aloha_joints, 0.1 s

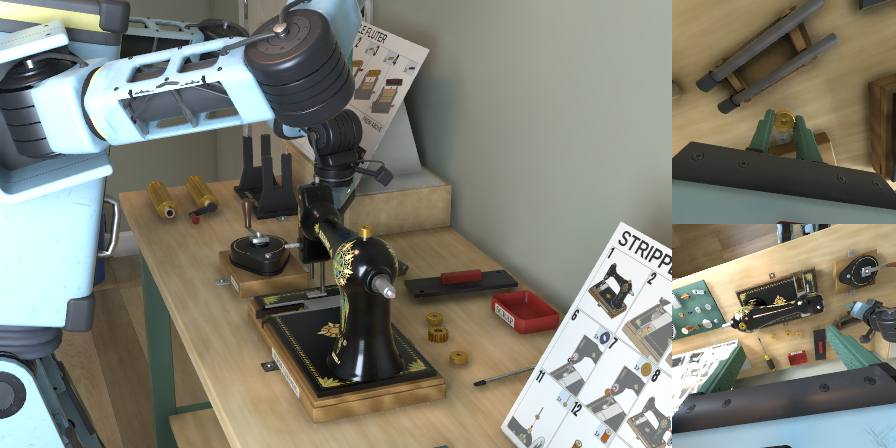R joints 114 42 -68 108 -70 115 -107, 383 -199 410, 0 0 -100, 0 100 0, 110. L joints 92 19 -104 84 -97 73 36, 474 76 46, 0 1 -100, -52 -85 -1, 27. Torso joints 503. Base. Camera 0 -1461 696, 28 89 -35, 95 -30 0
[1.613, 0.330, -1.820, 1.474, -1.690, 1.273, 0.635, 0.24, 1.993, 0.728, -1.189, 1.884, -1.215, 2.008, -1.873, 1.00, 0.503, 0.000, 0.000, 0.000]

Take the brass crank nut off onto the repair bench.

[1.577, 0.314, -1.842, 1.437, -1.714, 1.235, 0.461, 0.00, 1.993, 0.728, -1.189, 1.884, -1.215, 2.008, -1.873, 1.00, 0.504, 0.000, 0.000, 0.000]
